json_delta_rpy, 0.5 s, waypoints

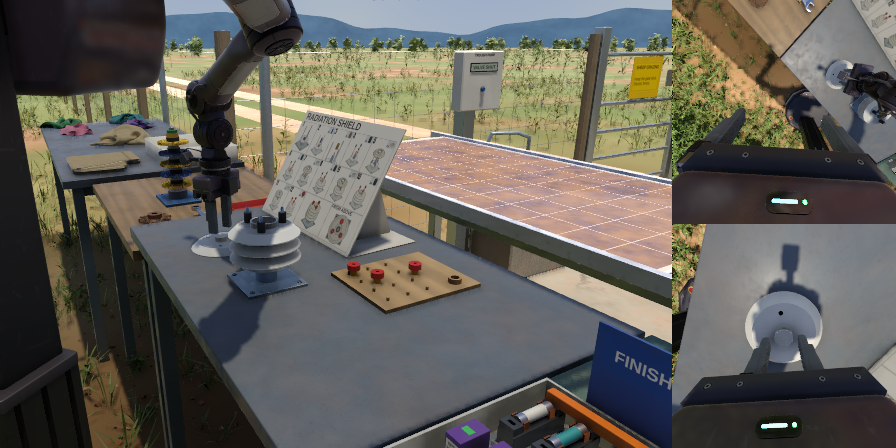R 492 47 52, 0 0 -100, 100 -9 0, 40. L 462 319 443, 0 0 -100, 0 -100 0, 110. Base. Camera -511 -593 440, 89 32 -32, 34 -94 0

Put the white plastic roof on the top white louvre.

{"right": {"position": {"x": 0.0, "y": -1.2, "z": -15.2}, "rotation": {"roll": 0.0, "pitch": 0.1, "yaw": 2.1}}, "left": {"position": {"x": -0.2, "y": -0.7, "z": 0.2}, "rotation": {"roll": 0.1, "pitch": -0.1, "yaw": 0.0}}}
